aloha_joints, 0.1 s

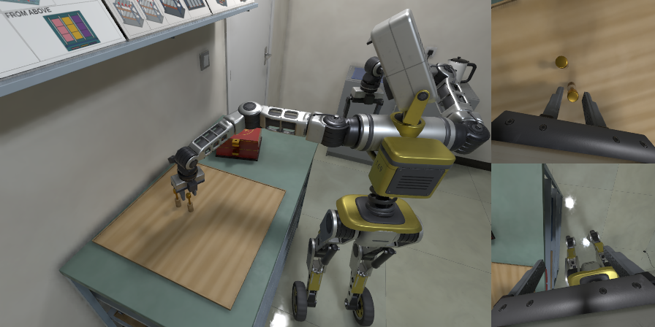R joints 110 5 -77 106 -67 98 -75, 274 52 1153, 0 0 -100, 0 -100 0, 110. L joints 92 69 101 72 97 81 -104, -35 730 948, 16 13 -98, 63 -78 0, 36. Torso joints 458. Base. Camera -727 479 1664, 78 4 -62, 6 -100 2
[1.609, 1.212, 1.761, 1.249, 1.695, 1.406, -1.813, 0.33, 1.914, 0.083, -1.350, 1.847, -1.170, 1.704, -1.312, 1.00, 0.458, 0.000, 0.000, 0.000]

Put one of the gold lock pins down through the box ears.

[1.609, 1.212, 1.758, 1.249, 1.696, 1.410, -1.813, 0.13, 1.914, 0.083, -1.350, 1.847, -1.170, 1.704, -1.312, 1.00, 0.458, 0.000, 0.000, 0.000]
